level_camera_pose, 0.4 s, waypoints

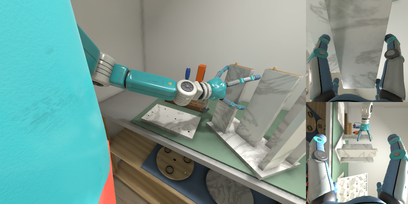R 277 231 -17, 9 1 100, 71 -71 -6, 126, tips 0 -86 115, 86 0 115, 0 86 115, -86 0 115. L 311 169 406, 97 0 24, -17 69 70, 126, tips 0 81 118, 80 0 119, 0 -80 119, -83 0 117. Base. Head 59 30. Camera 398, 0 50 87, 100 0 0
R569558246509501600571429494126t500500500i500500500m500500500r500500500 L578542351597500524483569570126t500500500i500500500m500500500r500500500 B500500500 E500500

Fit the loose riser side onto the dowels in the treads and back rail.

Rm500501499 L577542352t500496502i497500502m500504502r508500504 E499500
